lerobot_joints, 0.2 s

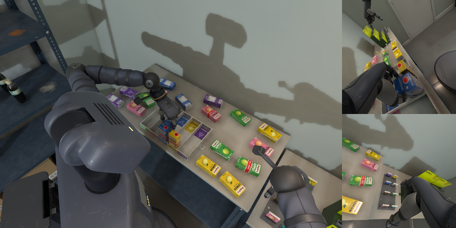R joints 111 45 -104 114 70 -69 69, 543 -142 206, 0 0 -100, 99 11 0, 72, tips 15 -12 123, 16 105 124, 6 44 74, -10 40 66, -21 39 60. L joints 108 102 -113 133 104 -57 -37, 332 305 106, 0 0 -100, -46 89 0, 28, tips 15 -17 124, 15 -75 125, 6 -45 65, -10 -42 57, -21 -41 52. Torso joints 716. Camera 120 -241 877, 24 59 -77, 92 -39 -1
{"right_j1.pos": 111.4, "right_j2.pos": 45.1, "right_j3.pos": -103.8, "right_j4.pos": 114.4, "right_j5.pos": 70.1, "right_j6.pos": -69.0, "right_j7.pos": 68.6, "right_grip.pos": 75, "right_thumb_x.pos": 15.1, "right_thumb_y.pos": -12.3, "right_thumb_z.pos": 123.0, "right_index_x.pos": 15.6, "right_index_y.pos": 105.5, "right_index_z.pos": 123.8, "right_middle_x.pos": 6.0, "right_middle_y.pos": 43.6, "right_middle_z.pos": 74.2, "right_ring_x.pos": -10.1, "right_ring_y.pos": 39.8, "right_ring_z.pos": 66.4, "right_little_x.pos": -21.2, "right_little_y.pos": 39.0, "right_little_z.pos": 60.0, "left_j1.pos": 107.9, "left_j2.pos": 102.0, "left_j3.pos": -113.4, "left_j4.pos": 133.3, "left_j5.pos": 104.4, "left_j6.pos": -57.2, "left_j7.pos": -37.0, "left_grip.pos": 29, "left_thumb_x.pos": 14.5, "left_thumb_y.pos": -17.1, "left_thumb_z.pos": 124.3, "left_index_x.pos": 14.6, "left_index_y.pos": -74.7, "left_index_z.pos": 125.4, "left_middle_x.pos": 6.4, "left_middle_y.pos": -44.6, "left_middle_z.pos": 64.8, "left_ring_x.pos": -9.9, "left_ring_y.pos": -42.2, "left_ring_z.pos": 57.3, "left_little_x.pos": -21.3, "left_little_y.pos": -41.0, "left_little_z.pos": 52.1, "t1.pos": 715.5}

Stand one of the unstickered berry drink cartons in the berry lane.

{"right_j1.pos": 111.4, "right_j2.pos": 45.2, "right_j3.pos": -103.8, "right_j4.pos": 114.5, "right_j5.pos": 70.1, "right_j6.pos": -69.0, "right_j7.pos": 68.6, "right_grip.pos": 75, "right_thumb_x.pos": 14.9, "right_thumb_y.pos": -12.0, "right_thumb_z.pos": 123.1, "right_index_x.pos": 15.8, "right_index_y.pos": 105.6, "right_index_z.pos": 124.2, "right_middle_x.pos": 6.0, "right_middle_y.pos": 43.5, "right_middle_z.pos": 74.8, "right_ring_x.pos": -10.7, "right_ring_y.pos": 40.1, "right_ring_z.pos": 66.7, "right_little_x.pos": -20.4, "right_little_y.pos": 38.2, "right_little_z.pos": 60.2, "left_j1.pos": 107.5, "left_j2.pos": 102.0, "left_j3.pos": -113.7, "left_j4.pos": 133.3, "left_j5.pos": 104.1, "left_j6.pos": -56.7, "left_j7.pos": -37.2, "left_grip.pos": 31, "left_thumb_x.pos": 14.5, "left_thumb_y.pos": -15.1, "left_thumb_z.pos": 124.3, "left_index_x.pos": 14.6, "left_index_y.pos": -76.7, "left_index_z.pos": 125.4, "left_middle_x.pos": 6.5, "left_middle_y.pos": -44.6, "left_middle_z.pos": 64.7, "left_ring_x.pos": -10.0, "left_ring_y.pos": -42.5, "left_ring_z.pos": 57.2, "left_little_x.pos": -20.9, "left_little_y.pos": -41.0, "left_little_z.pos": 52.1, "t1.pos": 715.6}
